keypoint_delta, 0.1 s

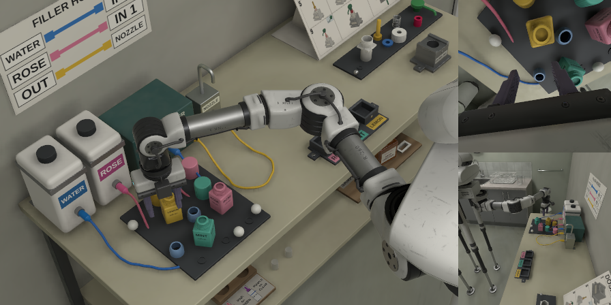R -236 1317 1121, 0 100 0, 94 0 35, 55. Base. Camera 1426, -5 72 70, 100 7 0

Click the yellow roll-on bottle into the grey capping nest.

R500501504500500501500500501 B500500500
